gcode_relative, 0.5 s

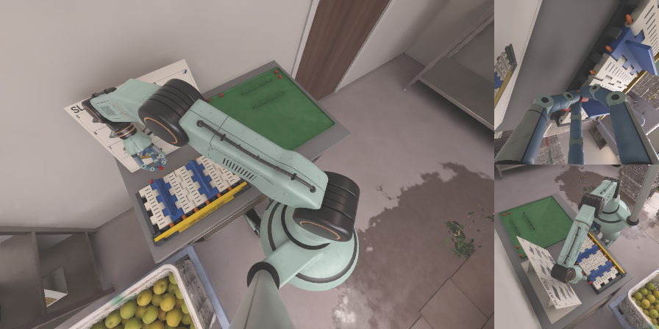R 425 334 868, -53 -5 -85, -85 -1 53, 5, tips 0 -3 144, 14 7 146, -12 6 146. Base. Head -34 68. Camera 21 178 1481, 32 -21 -92, -55 -83 0

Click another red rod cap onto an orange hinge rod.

G91 G1 X-1.1 Y7.3 Z-25.6 A0.9 B0.6 C0.5 S0.0
M100 (thumb) 0.0 -0.5 1.1
M100 (index) -1.0 -1.0 -1.0
